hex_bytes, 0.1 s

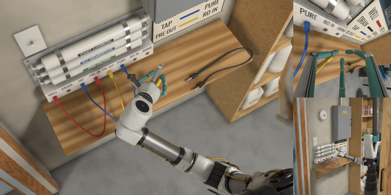R 47 1203 675, 26 54 80, 95 -30 -11, 26, tips 0 -19 200, 17 10 200, -17 10 200. Base. Camera 2092, 0 90 43, 100 0 0

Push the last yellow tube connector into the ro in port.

7A381187C77578D819DA3800800800800800800800800800800800800
